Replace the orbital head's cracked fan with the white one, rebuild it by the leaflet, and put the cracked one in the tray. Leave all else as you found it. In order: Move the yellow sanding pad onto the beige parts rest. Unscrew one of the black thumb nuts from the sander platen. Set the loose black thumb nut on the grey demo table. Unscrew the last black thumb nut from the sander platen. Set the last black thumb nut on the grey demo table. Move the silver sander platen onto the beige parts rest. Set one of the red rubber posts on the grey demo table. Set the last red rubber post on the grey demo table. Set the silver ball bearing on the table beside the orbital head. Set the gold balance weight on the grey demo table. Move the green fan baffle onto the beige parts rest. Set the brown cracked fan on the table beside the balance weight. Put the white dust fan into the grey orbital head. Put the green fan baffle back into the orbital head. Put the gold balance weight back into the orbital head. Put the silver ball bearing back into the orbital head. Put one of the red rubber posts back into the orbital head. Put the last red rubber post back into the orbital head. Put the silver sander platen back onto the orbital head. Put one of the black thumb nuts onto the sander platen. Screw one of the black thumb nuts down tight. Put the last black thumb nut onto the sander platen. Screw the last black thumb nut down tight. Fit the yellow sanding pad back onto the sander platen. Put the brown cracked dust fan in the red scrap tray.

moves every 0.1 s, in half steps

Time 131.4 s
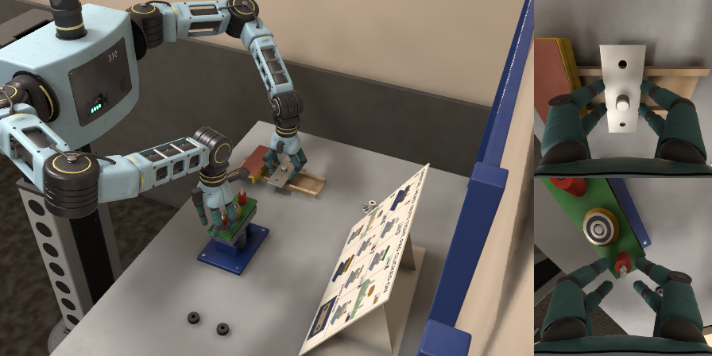C539 R473720487500600500557500418031t519476631i519523631m481523631r481477631e416650436 L515746568500600500590500457042t519528630i519471631m481471631r481529631e481655627

hold
L496506499
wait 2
L498500499
hold
L498500499
L497500497
hold
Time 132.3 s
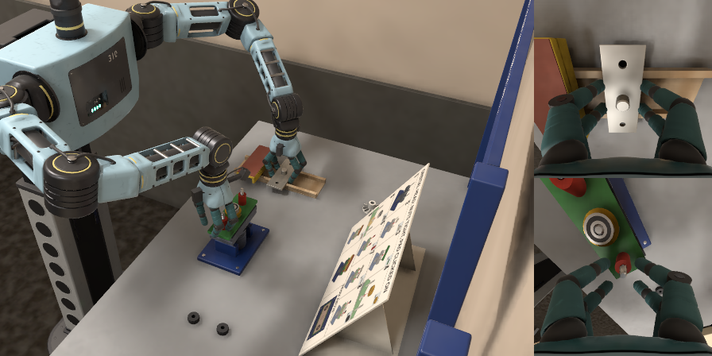C539 R473720487500600500557500418031t519476631i519523631m481523631r481477631e416650436 L514747568500600500590500457042t519528630i519471631m481471631r481529631e481656626

hold
hold
hold
Rt500511500i500489500m500488500r500512500 Lt500491498i500515496m500515496r500486496
Ri500488500 Lt500501500i500501500m500501500r500501500
Rt500511500 Lt500502500i500498500m500498500r500502500
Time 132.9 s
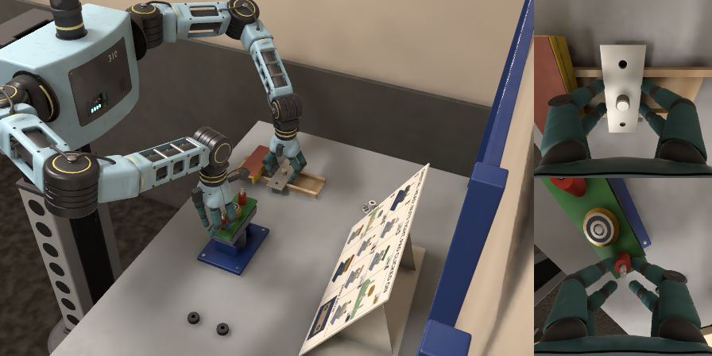C539 R473720487500600500557500418016t519484631i519516631m481514631r481486631e416650436 L514747568500600500590500457044t519530630i519470631m481470631r481530631e481656626

Rt500503499i500495498m500494498r500506498 Lt500504500i500496500m500496500r500504500
Rt500505497i500490496m500493496r500507496 Lt500510500i500490500m500490500r500510500
R498502499t500507496i500486494m500490495r500510495 Lt500514500i500487500m500487500r500514500
Ri500487495 Lt500510500i500490500m500490500r500510500
Rt500509498i500486495m500493498r500507498 Li500495500
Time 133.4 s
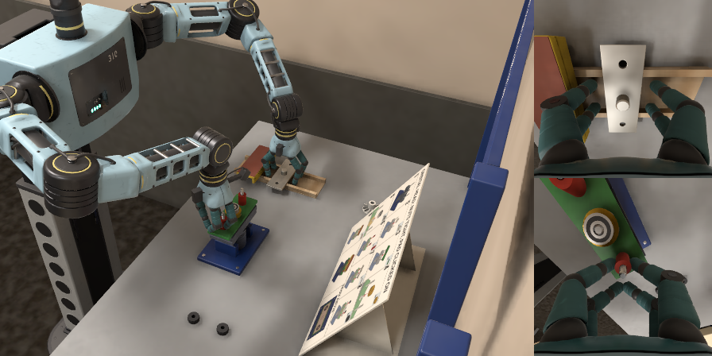C539 R473720487500600500557500418014t519485630i519515631m481506628r481494628e416650436 L514747568500600500590500457069t519543631i519458631m481458631r481543631e481656626

Rr500505498
Rm500495498 Lt500500501
R498490499 L498492499
R498470499 L498474499
R498448499 L496450501
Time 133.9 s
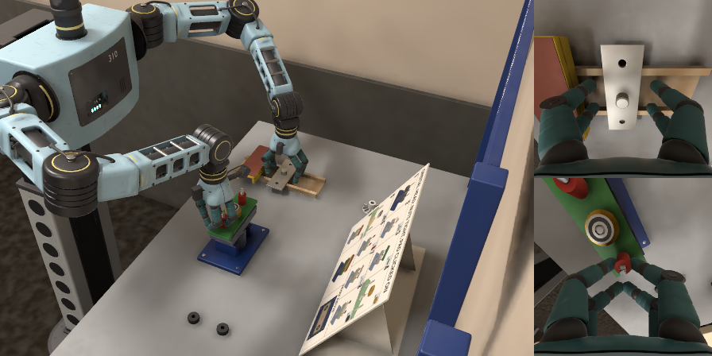C539 R473718487500600500557500418013t519485631i519515631m481506628r481494628e416650436 L515745568500600500590500457070t519543631i519457631m481457631r481543631e481655627

R496434499 L491428501
R496426499 L485410501
R493424496 L477398501e486462529
R490428486497516501500 L472396501e482464528
R481442475499544502500 L470400501e484468524
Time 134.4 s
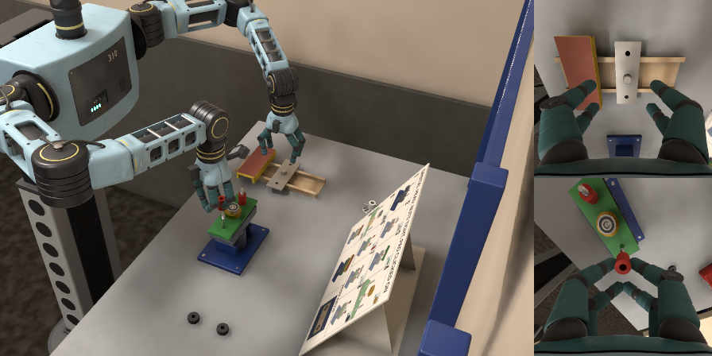C539 R472703485500600500554500416013t519485631i519515631m481506628r481494628e415643435 L511726568501600500590499457070t519543631i519457631m481457631r481543631e478649633

R473462460500574500500 L472416501499498502500e485474520
R465484446500598500500 L477438501
R461514439500610500500 L483460501
R460548438499612502500 L490480499502500501500
R463582441499602502500
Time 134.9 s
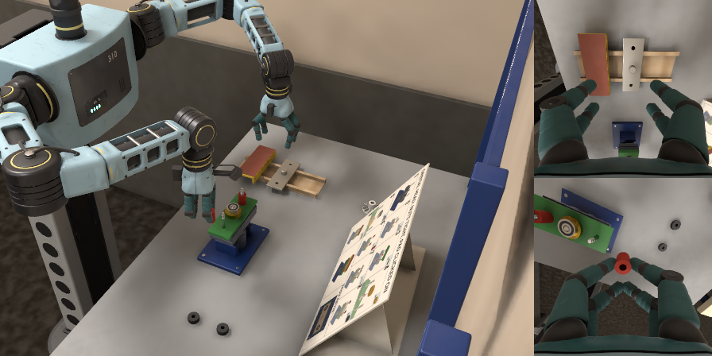C539 R466704475500600500488500401013t519485631i519515631m481506628r481494628e406643429 L508715568500600500591500458070t519543631i519457631m481457631r481543631e475646636

R466612449500588500500
R470630456500576500500e472542484
R472638463500568500500
R477630469498556499500
R482614477498540499500
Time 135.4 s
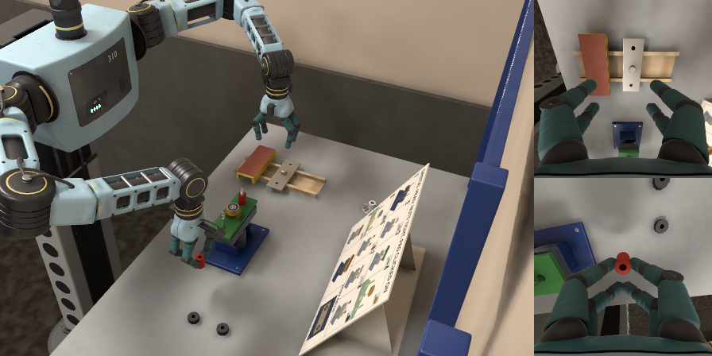C539 R461729466499600500442500419013t519485631i519515631m481506628r481494628e400652426 L508715568500600500590500457070t519543631i519457631m481457631r481543631e475645636

R488596485498526499500
R494584492
R497574497
R496564499501500498500
R496550501
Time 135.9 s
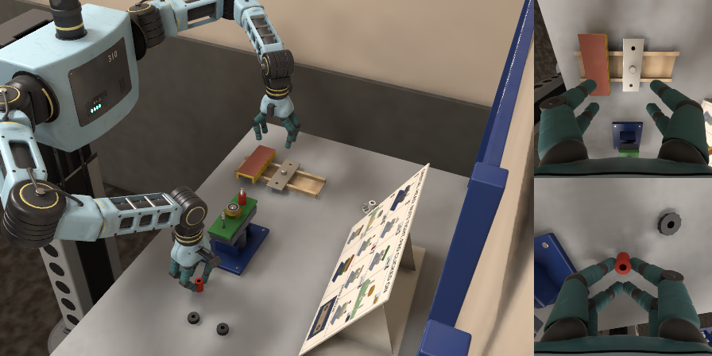C539 R460745465499600500435499424013t519485631i519515631m481506628r481494628e401659427 L508715568500600500590500457070t519543631i519457631m481457631r481543631e475645636

hold
R497514501
hold
hold
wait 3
R499502502
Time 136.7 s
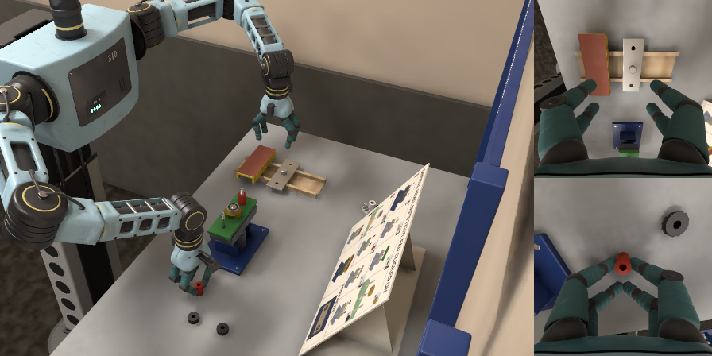C539 R460747465500600500435500424013t519485631i519515631m481506628r481494628e401661427 L508715568500600500590500457070t519543631i519457631m481457631r481543631e475645636

hold
hold
hold
Rt500506497i500490496m500496498r500504498
Rt500502499i500496499m500499499r500501499
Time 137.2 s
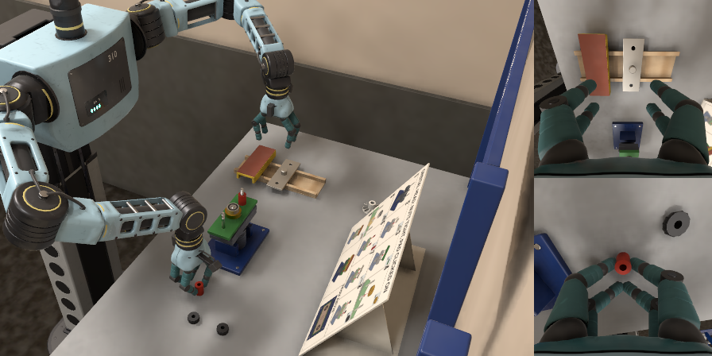C539 R460747465500600500435500424014t519485631i519515631m481506628r481494628e401661427 L508715568500600500590500457070t519543631i519457631m481457631r481543631e475645636

Rt500499500i500501500m500501500r500499500
Rt500497500i500503500m500503500r500497500
Rt500495500i500505500m500505500r500495500
R498502499t500490500i500509500m500513502r500487502
Rt500493500i500507500m500513502r500487502
Rt500496500i500504500m500511502r500489502
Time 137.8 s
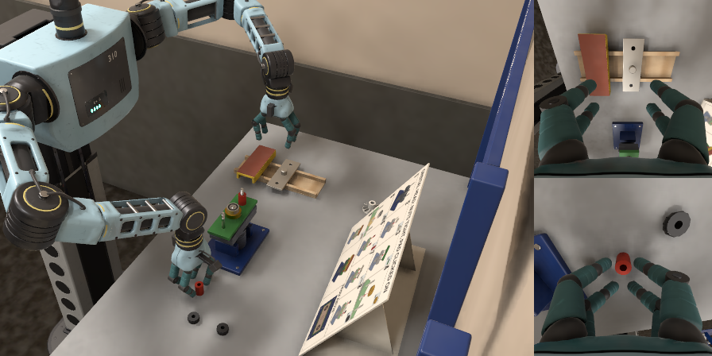C539 R460747465500600500435500424031t519476631i519523632m481516630r481484630e401661427 L508715568500600500590500457070t519543631i519457631m481457631r481543631e475645636

Rm500507501
Rt500501500i500499500r500496501
R498498499
R497478501
R499452502
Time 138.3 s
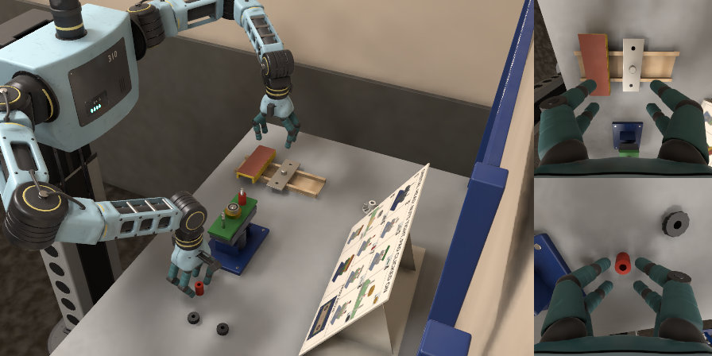C539 R460746465500600500435500424031t519477631i519524631m481523631r481477631e401660427 L508715568500600500590500457070t519543631i519457631m481457631r481543631e475645636

R502420507500504500500
R505396510500508500500
R510378520500516500500e505448497
R515370530500524500500e514442503
R522366541500528500500
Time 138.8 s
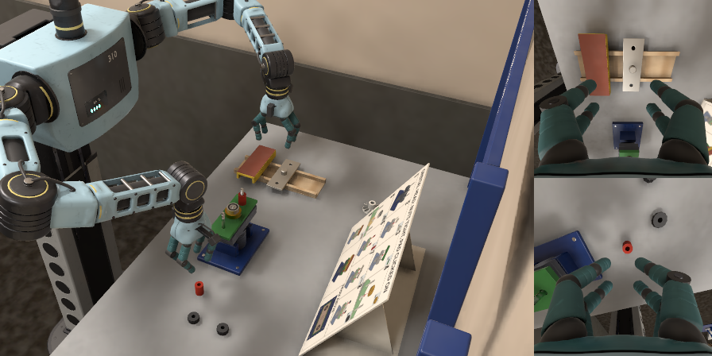C539 R462726468501600500430500429030t519477631i519523631m481523631r481477631e400652426 L508715568500600500590500457070t519543631i519457631m481457631r481543631e475645636

R527370553499534502500
R539392574499552502500
R551418593499572502500
R564452612502586501500
R569476622502594501500
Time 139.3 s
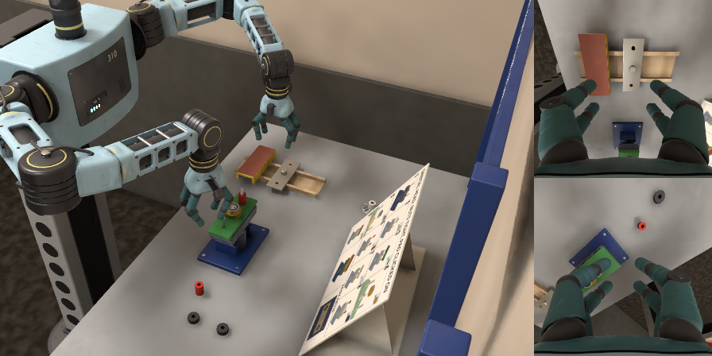C539 R470705483500600499408500460030t519477631i519523631m481523631r481477631e412644433 L508715568500600500590500457070t519543631i519457631m481457631r481543631e475645636

R571492629501596498500
R571500629501596498500
R568506624501594498500e581498611
R561514613501588498500
R547530587501568496500
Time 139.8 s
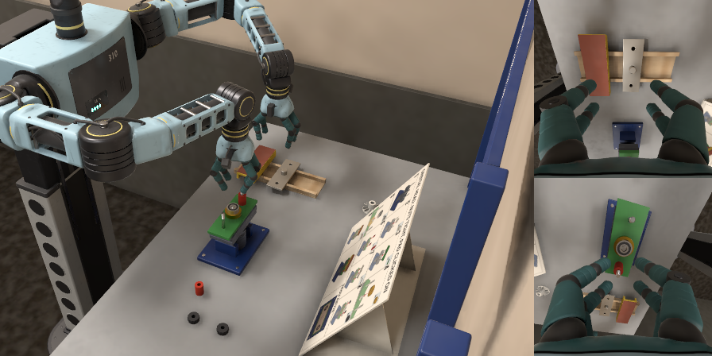C539 R485705508499600499403499525030t519477631i519523631m481523631r481477631e431644455 L508715568500600500590500457070t519543631i519457631m481457631r481543631e475645636

R531546559501542496500
R515560530501522496500
R505568510
R499566502
R498558499
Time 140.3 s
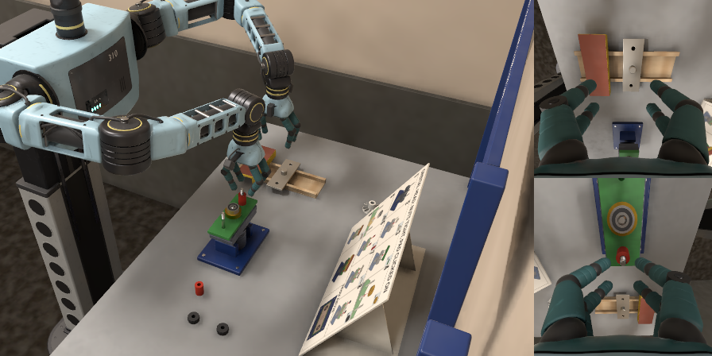C539 R489716516500600500410500543030t519477631i519523631m481523631r481477631e435649463 L508715568500600500590500457070t519543631i519457631m481457631r481543631e475645636

R498538499
hold
R496508499
hold
hold
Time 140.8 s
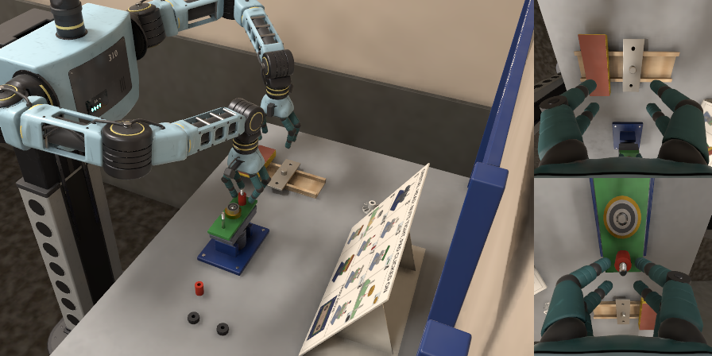C539 R489720516500600500410500543030t519477631i519523631m481523631r481477631e435651463 L508715568500600500590500457070t519543631i519457631m481457631r481543631e475645636

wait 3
R496500499
hold
hold
Rt500506500i500493500m500495500r500506500
Rt500512500i500488500m500489500r500512500
hold
Rt500503499i500495498m500496499r500505498
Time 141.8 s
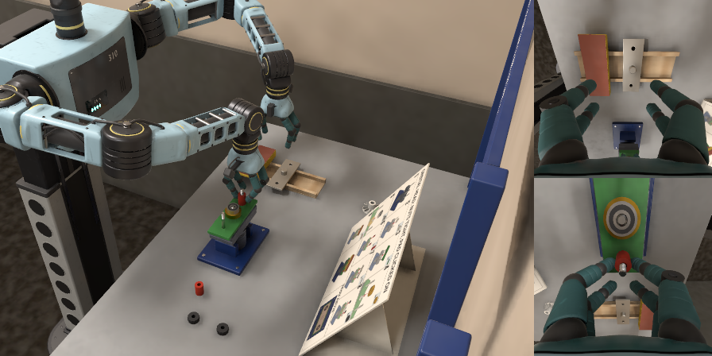C539 R489720516500600500410500543016t519485632i519516632m481516631r481485631e435651463 L508715568500600500590500457070t519543631i519457631m481457631r481543631e475645636

Rt500504498i500491496m500494498r500506497
Rt500507496i500486493m500491495r500509495
R496498499m500491496
R496480499t500509497i500487495m500492497r500508497
R497460497m500496499r500504499
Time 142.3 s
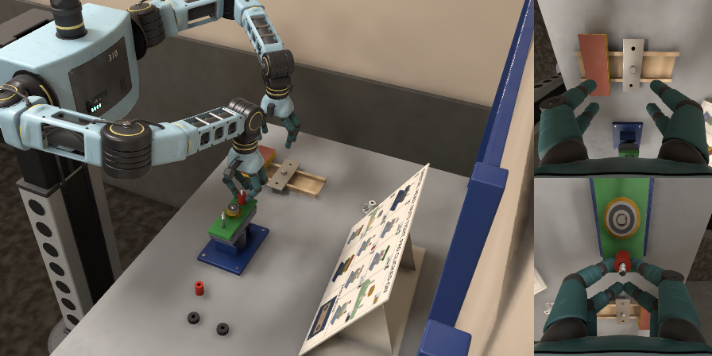C539 R489720516500600500410500543014t519485630i519515630m481507627r481494627e435651463 L508715568500600500590500457070t519543631i519457631m481457631r481543631e475645636

R497440497
R497428497
R497424495
R495426490
R494434468
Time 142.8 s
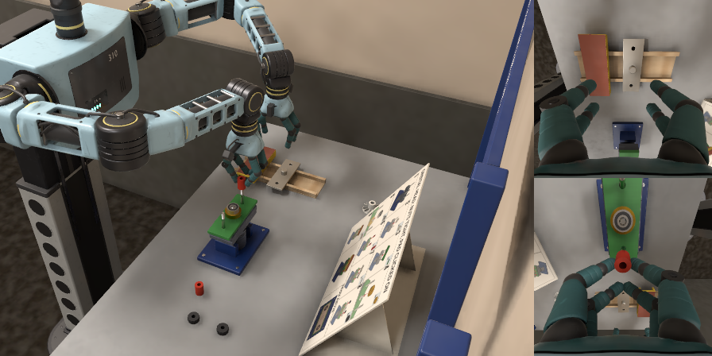C539 R489706515501600500410500543013t519485631i519515631m481507628r481494628e434644461 L508715568500600500590500457070t519543631i519457631m481457631r481543631e475645636

R490446442
R487466405
R482484376
R480494358
R480500352
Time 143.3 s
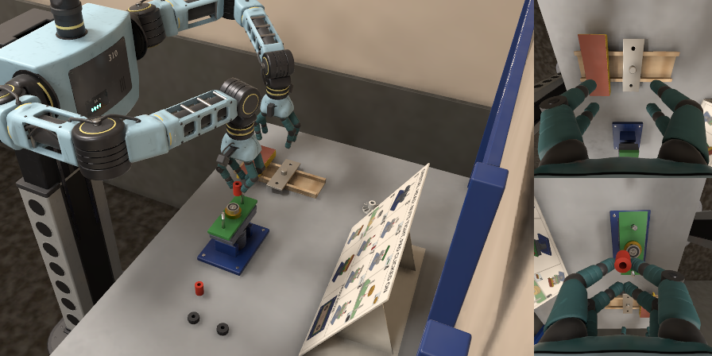C539 R487699497501600500410500543013t519485631i519515631m481507628r481494628e426641448 L508715568500600500590500457070t519543631i519457631m481457631r481543631e475645636

R480504352499498502500
R481512355
R481538367
R484570383
R485604411
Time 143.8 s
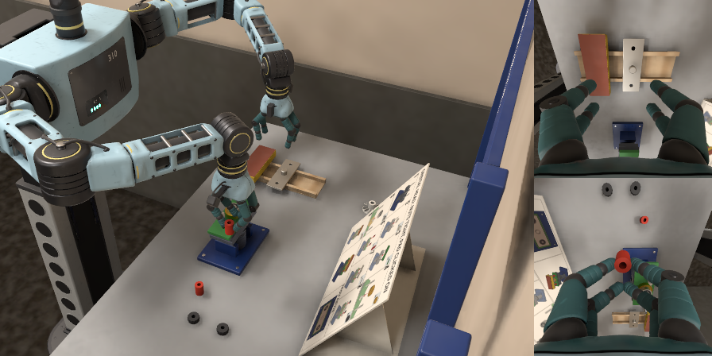C539 R484703469500600501409500542013t519485631i519515631m481507628r481494628e415644435 L508715568500600500590500457070t519543631i519457631m481457631r481543631e475645636

R489626437
R491638459
R492636472e504552506
R494622481e504544508
R496602488
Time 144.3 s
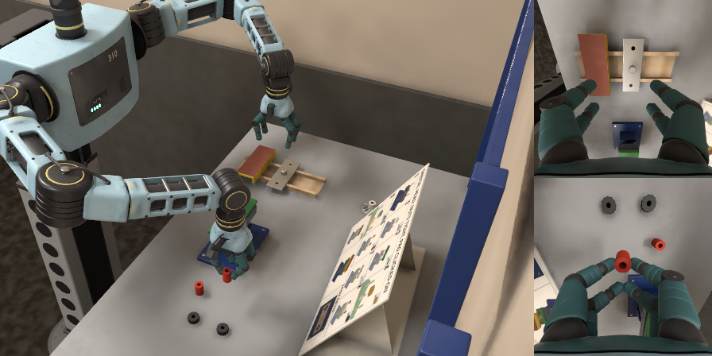C539 R483729459499600500409499542013t519485631i519515631m481507628r481494628e413655434 L508715568500600500590500457070t519543631i519457631m481457631r481543631e475645636

R496588492
R497578497
R498568499
R498558499
R497540501
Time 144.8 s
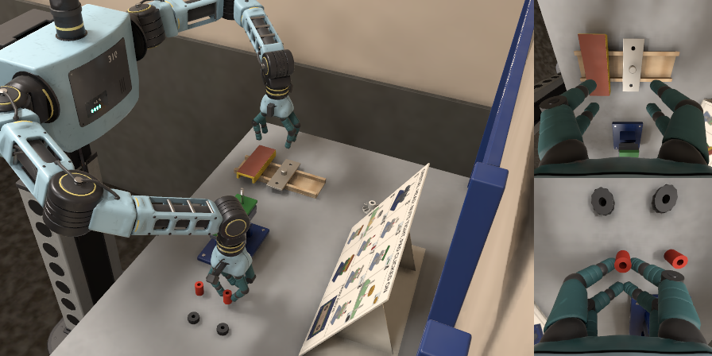C539 R483745458499600500409499542013t519485631i519515631m481507628r481494628e415662437 L508715568500600500590500457070t519543631i519457631m481457631r481543631e475646636

hold
hold
hold
hold
Rt500506498i500490497m500498499r500502499
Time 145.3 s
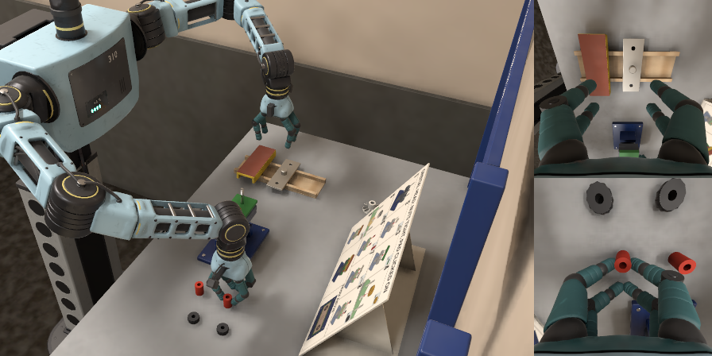C539 R483747458500600500409500542013t519485631i519515631m481507628r481494628e415663437 L508715568500600500590500457070t519543631i519457631m481457631r481543631e475646636

Rt500502499i500497499m500499500r500501500
Rt500499500i500501500m500501500r500499500
Rt500497500i500503500m500503500r500497500
Rt500495500i500505500m500505500r500495500
Rt500486500i500513500m500516502r500483502
Rt500489501i500511500m500517503r500482503
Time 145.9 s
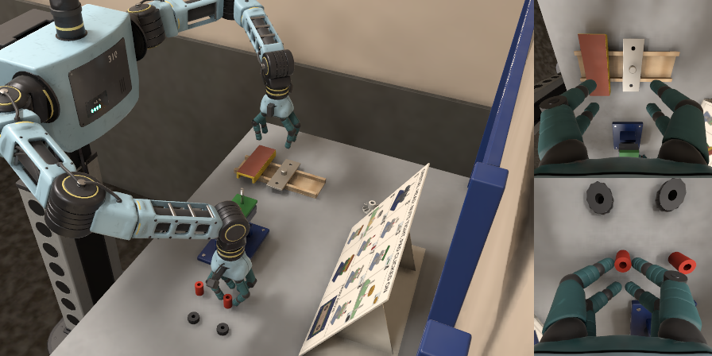C539 R483747458500600500409500542025t519479631i519521631m481512628r481488628e415663437 L508715568500600500590500457070t519543631i519457631m481457631r481543631e475646636

Ri500508500m500515503r500484503
Rt500498500
Rm500505501
R498498499r500497500
R498478499
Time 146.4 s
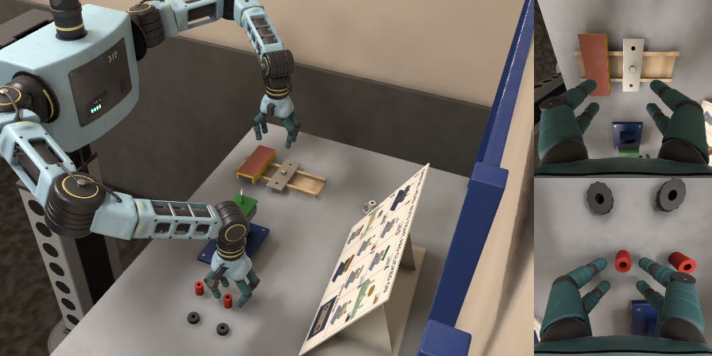C539 R483747458500600500409500542041t519472631i519528631m481527631r481473631e415663437 L508715568500600500590500457070t519543631i519457631m481457631r481543631e475646636

R498452499
R497422503
R497398509
R496380520
R497368527
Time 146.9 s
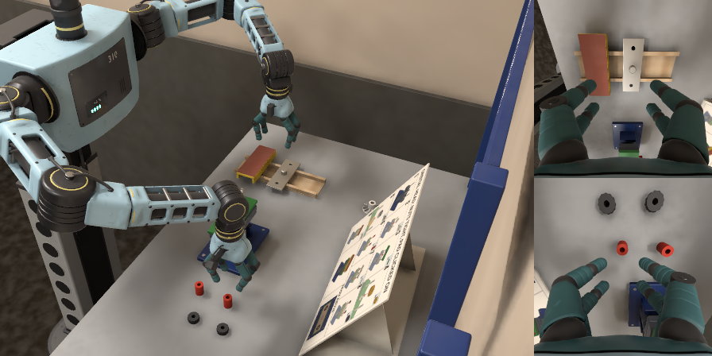C539 R483731459500600500410500543041t519471631i519529631m481528631r481471631e413656434 L508715568500600500590500457070t519543631i519457631m481457631r481543631e475646636

R498364537
R498368550
R500390576
R500418601e537456534
R500452626
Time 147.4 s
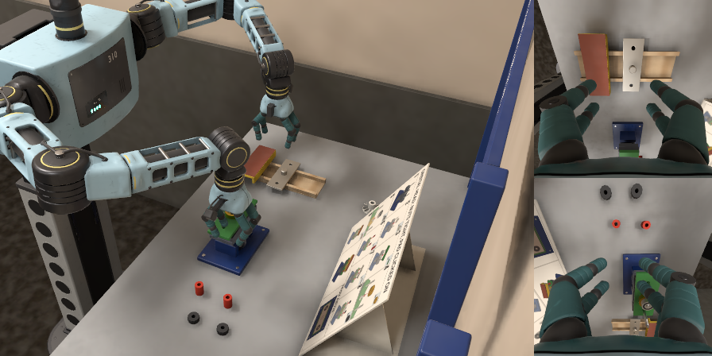C539 R483707471500600500409500543041t519471631i519529631m481528631r481471631e415645435 L508715568500600500590500457070t519543631i519457631m481457631r481543631e475646636

R501478637
R501494642
R501504635
R499520611
R497536583
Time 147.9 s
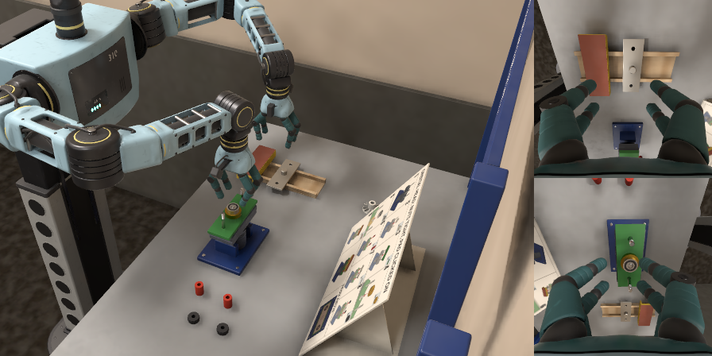C539 R484705498499600499409500542041t519471631i519529631m481528631r481471631e426644448 L508715568500600500590500457070t519543631i519457631m481457631r481543631e475645636

R496554549
R496562524
R497564508
R497554501
R497538501
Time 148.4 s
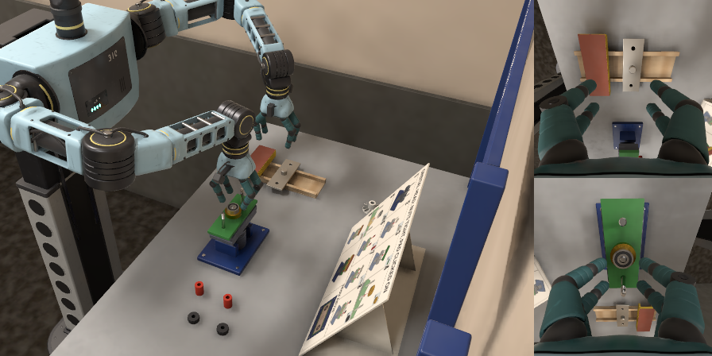C539 R484716504499600500409499543041t519471631i519529631m481528631r481471631e429649452 L508715568500600500590500457070t519543631i519457631m481457631r481543631e475645636

hold
R496508499
hold
hold
hold
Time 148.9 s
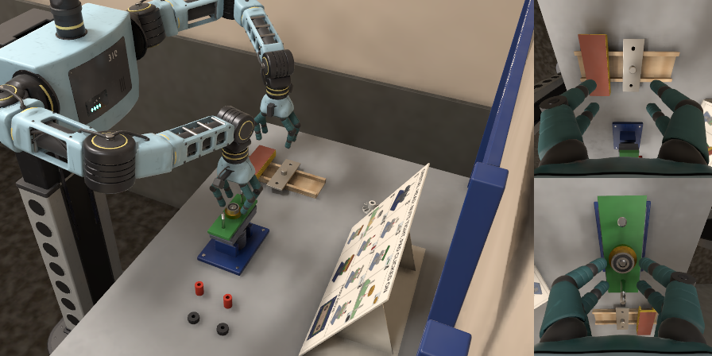C539 R484719504500600500409500542041t519471631i519529631m481528631r481471631e429650452 L508715568500600500590500457070t519543631i519457631m481457631r481543631e475645636

Rt500512500i500488500m500488500r500512500
hold
Rt500512500i500488500m500488500r500512500
Rt500501499i500496498m500497498r500502499
Rt500504497i500490496m500494497r500505497
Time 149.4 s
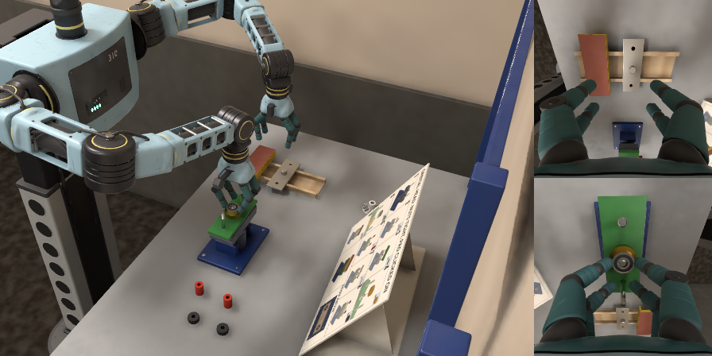C539 R484718504500600500409500542027t519479632i519522632m481517631r481482631e429650452 L508715568500600500590500457070t519543631i519457631m481457631r481543631e475645636

Rt500509496i500484493m500489494r500510495
R498490499t500510496i500484494m500489495r500511495
R498472499t500512496i500483494m500490496r500510496
R498452499i500484495r500505499
R496440499t500511497m500497500
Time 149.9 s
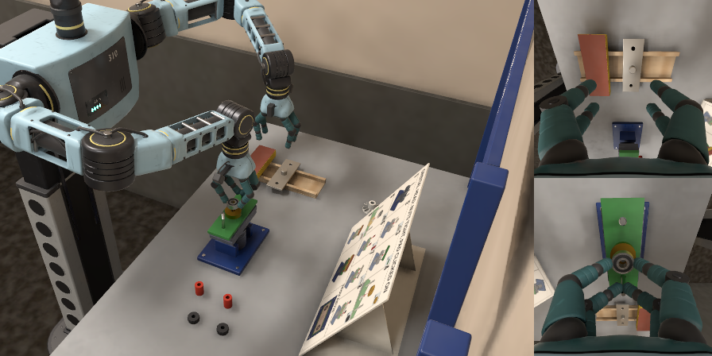C539 R484714504500600500409500542025t519480630i519521631m481506626r481492626e429648452 L508715568500600500590500457070t519543631i519457631m481457631r481543631e475645636

R491434501m500498500
R484432505
R463440515
R438456528
R411474540
